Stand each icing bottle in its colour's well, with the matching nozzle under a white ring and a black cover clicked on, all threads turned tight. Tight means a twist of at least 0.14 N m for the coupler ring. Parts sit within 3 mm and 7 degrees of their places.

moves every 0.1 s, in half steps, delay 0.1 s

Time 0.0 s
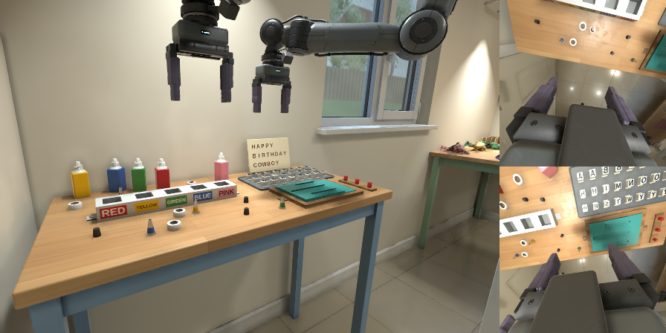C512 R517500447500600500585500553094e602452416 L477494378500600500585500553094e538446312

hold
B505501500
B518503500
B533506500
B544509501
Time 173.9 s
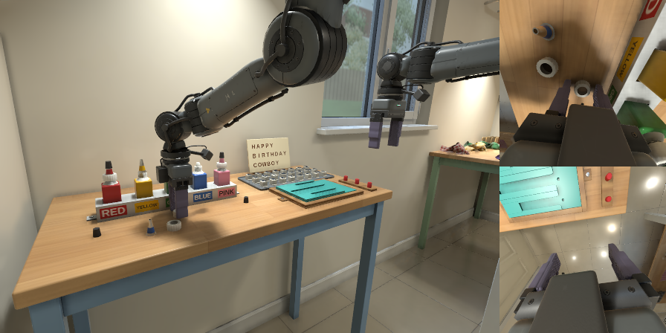C512 R599522433500600500582500557094e649465357 L457564399500600500447500585045e521476348

L500500500
hold
L500500500500500500479
hold
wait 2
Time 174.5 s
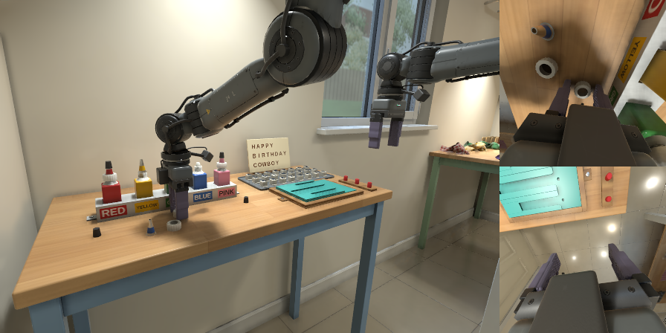C512 R599523433500600500582500557094e648465357 L457564399500600500447500585045e521476348

hold
hold
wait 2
L500496500500496500492
L501474502500480500500
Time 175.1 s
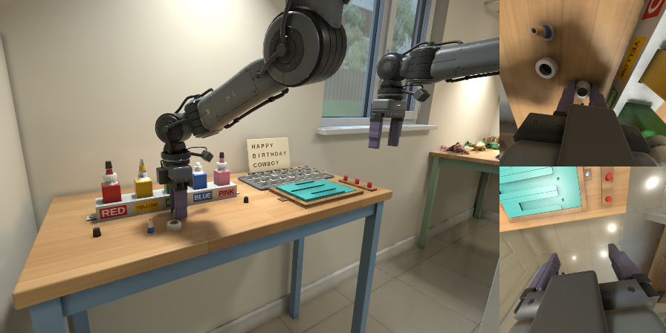C512 R599523433500600500582500557094e648465357 L457564399500600500447500585030e521476348

L499446503500460500500
L493420503498430501500
L482402504498404501500
L468398511500394500500e426496493
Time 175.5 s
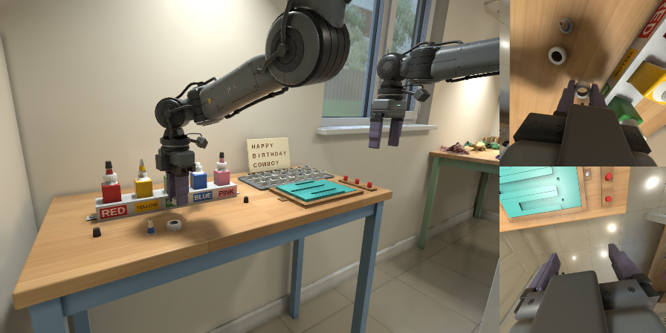C512 R599523433500600500582500557094e648465357 L456553399500600500423500563030e521476348

L455404517499392498500e395492484
L437420521499392498500e396482492
L423436524499396498500e417476513
L425454525500408500500e444474531
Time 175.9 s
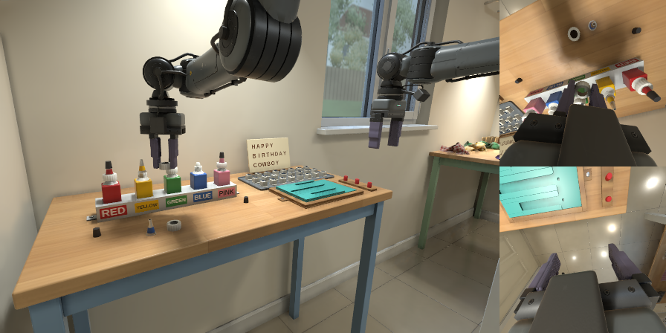C512 R599523433500600500582500557094e648465357 L446532403499600500401499486030e502474346

L433472523501422502500e462474545
L452498516501442502500e484478550
L473516508500462500500
L490516503500482500500
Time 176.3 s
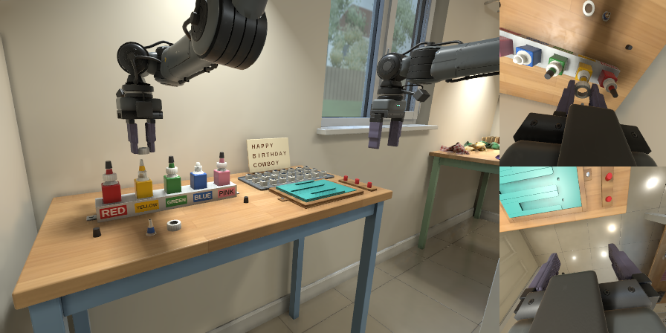C512 R599523433500600500582500557094e648465357 L432526408500600500426500433030e493468355

L498508501
hold
hold
hold
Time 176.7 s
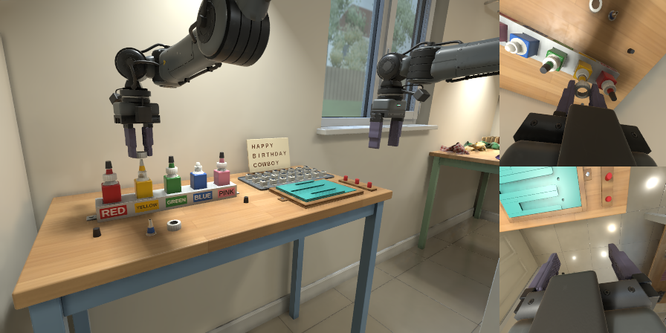C512 R599522433500600500582500557094e649465357 L431528408500600500432500427030e494467358

L500518500
L500536500
L503540501
L500534500
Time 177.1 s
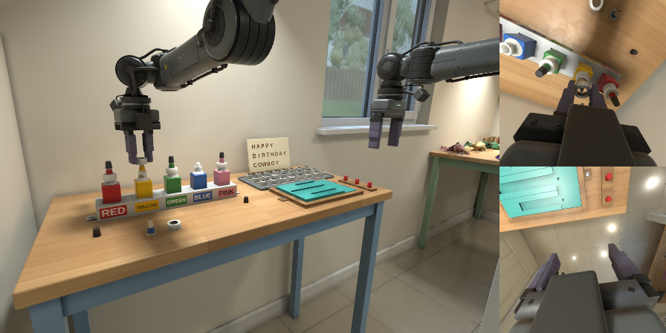C512 R599522433500600500582500557094e649465357 L431533408500600500432500427030e496467361

L500522500
hold
L500500500
hold
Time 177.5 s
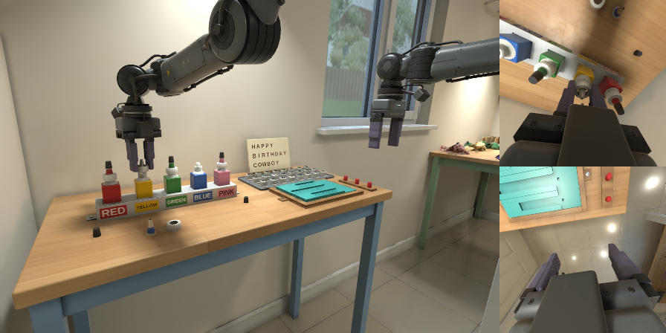C512 R599522433500600500582500557094e649465357 L431537408500600500432500427030e498466363

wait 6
L500502500
L500504500
L502506499
L500506500
hold
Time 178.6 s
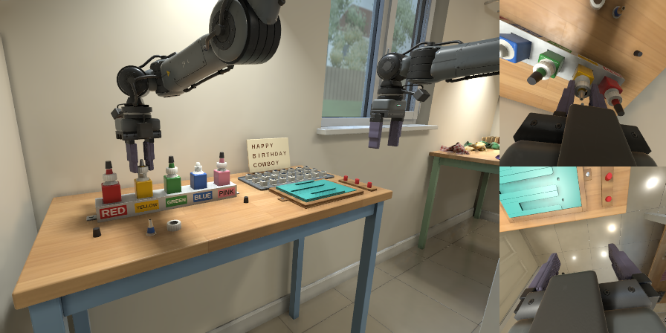C512 R599522433500600500582500557094e648465357 L431538408500600500432500427030e499466364

hold
hold
hold
L500502500
L500506500500504500500
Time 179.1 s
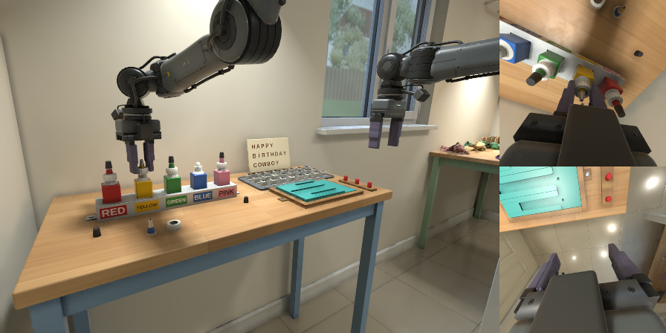C512 R599523433500600500582500557094e648465357 L431538408500600500432500427030e499466364

L500506500500528500500
L500502500500556500500
L499502498500586500500
L500502500500606500500
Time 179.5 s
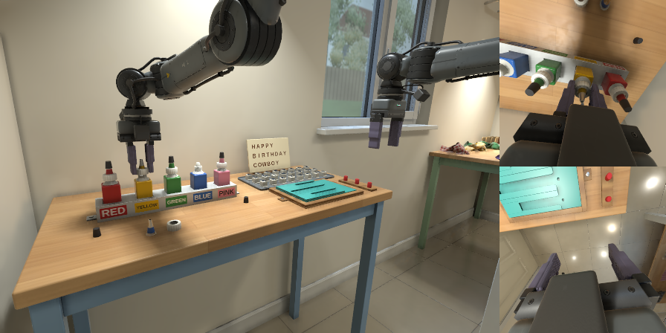C512 R599523433500600500582500557094e648465357 L431539408500600500413500451030e499467362

L500502500500614500500
L498502501500616500500
L500502500500616500500
L500502500501616502500
